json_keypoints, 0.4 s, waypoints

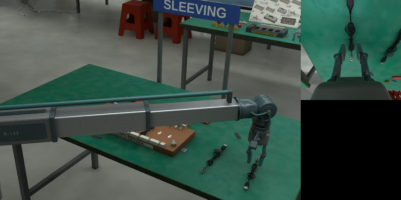R 1042 -289 52, 0 1 -100, -65 76 1, 30. Base. Camera 186 -1218 903, 37 81 -45, 91 -41 1
{"arm": {"points": [1042.0, -289.7, 172.4, 1058.2, -307.6, 52.3, 1025.7, -269.9, 52.6]}, "base": [0.0, 0.0, 0.000]}

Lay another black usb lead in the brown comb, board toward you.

{"arm": {"points": [1033.3, -294.8, 136.4, 1049.7, -313.1, 16.4, 1017.3, -275.2, 16.5]}}
